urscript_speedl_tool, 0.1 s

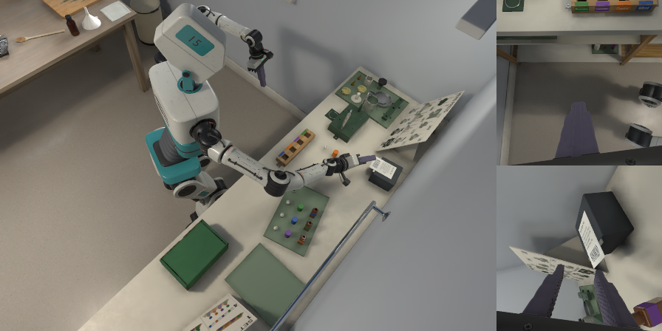R 653 1350 811, 87 32 37, -40 90 17, 50. L 164 1322 1227, 26 95 -18, -55 0 -83, 0. Base. Camera 1487, 6 87 49, 100 -7 0

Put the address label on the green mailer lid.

speedl(in_tool([0.030, 0.096, 0.066, 0.00, 0.00, 0.00]), a=5) # right
rq_move(155) # right
speedl(in_tool([0.000, 0.000, 0.000, 0.00, 0.00, 0.00]), a=5) # left
rq_move(255) # left
set_base([0.000, 0.000, 0.00])
